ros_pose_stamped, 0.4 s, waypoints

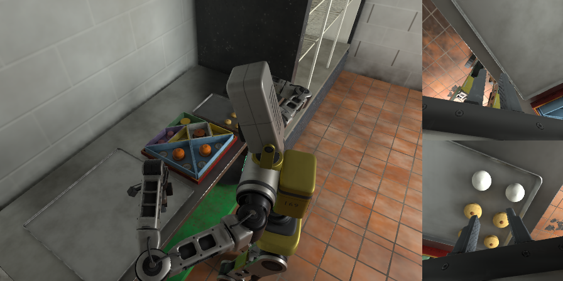R 230 -560 71, 0 0 -100, -96 -27 0, 45. L 369 170 132, 0 0 -100, 43 -91 0, 22. Base. Camera 23 664 1031, 22 -68 -70, -96 -29 -1
right_pose: {position: {x: 0.2297, y: -0.5602, z: 0.0706}, orientation: {x: -0.796, y: 0.605, z: -0.001, w: 0.001}}
right_gripper: {position: 0.0446}
left_pose: {position: {x: 0.3692, y: 0.1700, z: 0.1318}, orientation: {x: 0.976, y: 0.218, z: -0.001, w: 0.001}}
left_gripper: {position: 0.0216}
base: {forward: 0.0000, left: 0.0000, turn_left: 0.000}

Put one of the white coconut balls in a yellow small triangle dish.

right_pose: {position: {x: 0.1901, y: -0.5955, z: 0.0506}, orientation: {x: -0.783, y: 0.622, z: -0.001, w: 0.001}}
left_pose: {position: {x: 0.3692, y: 0.1702, z: 0.1315}, orientation: {x: 0.976, y: 0.218, z: -0.001, w: 0.001}}
